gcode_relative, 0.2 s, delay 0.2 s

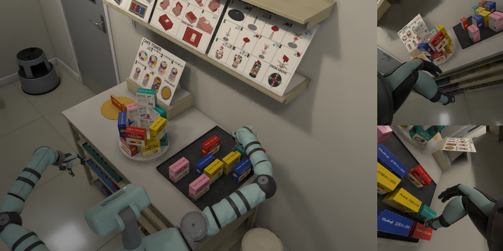R 466 -662 232, 1 -33 -94, 100 2 0, 60, tips 13 3 105, 18 76 106, 3 76 106. L 613 108 256, -14 -12 -98, -65 76 0, 61, tips 12 -3 104, 18 -76 105, 3 -76 105. Base. Camera -433 45 1417, 65 -31 -69, -42 -91 1

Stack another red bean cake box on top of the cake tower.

T1 G91 G1 X-1.7 Y-38.6 Z-24.3 A-4.3 B-0.4 C4.8 S60.8
T2 G91 G1 X0.0 Y0.0 Z0.0 A0.0 B0.0 C0.0 S60.8
